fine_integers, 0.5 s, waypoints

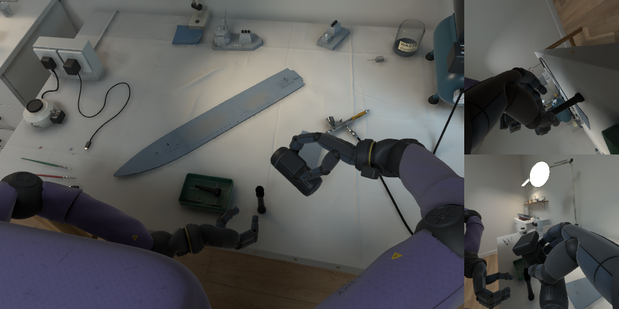R 515 -286 218, -35 71 -61, 74 61 28, 35, tips 17 15 106, 26 66 107, 7 66 107. L 439 -173 79, 91 -35 -23, 36 93 -1, 36, tips 17 -14 105, 26 -66 107, 7 -66 107. Camera 93 -313 896, 52 21 -83, 22 -97 -11
51458,-28621,21828,-8641,-21844,-7720,3456,1723,1540,10555,2632,6553,10657,718,6558,10658,43913,-17330,7852,3210,17794,-2675,3625,1679,-1415,10548,2632,-6600,10657,718,-6600,10657

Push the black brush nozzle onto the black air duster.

51446,-28634,21934,-8664,-21836,-7700,1999,2089,5295,9059,2632,3937,9638,718,5116,10238,44712,-17676,7430,3220,17811,-2691,3451,1672,-1632,10546,2632,-6524,10612,718,-6510,10657
